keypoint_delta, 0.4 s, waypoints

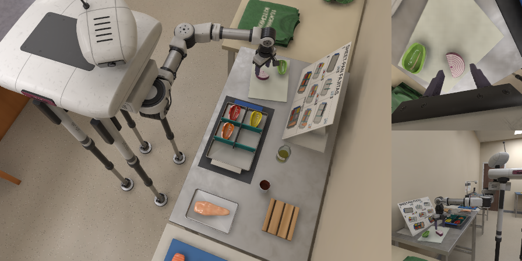R 229 1289 956, 0 100 0, -75 0 -66, 61. Base. Camera 1361, -7 90 44, 100 8 0

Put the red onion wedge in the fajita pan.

R501544503500500499498500502 B500500500
